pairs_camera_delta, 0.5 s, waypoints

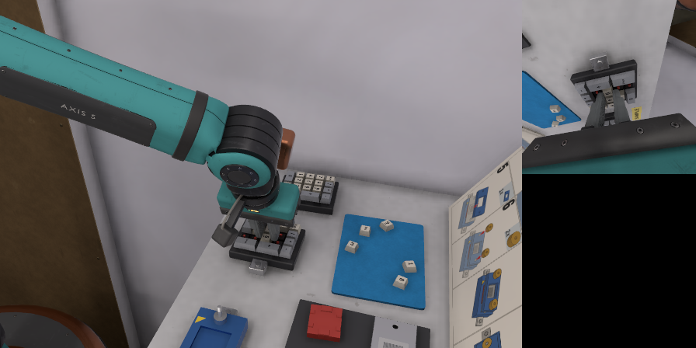R 10 92 791, 13 56 82, -95 -16 26, 15. Camera 566, -1 -82 -57

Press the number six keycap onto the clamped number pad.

position x=+5 y=-16 z=-10 rotation rx=-0.1 ry=-0.1 rz=+0.1 grip=+15
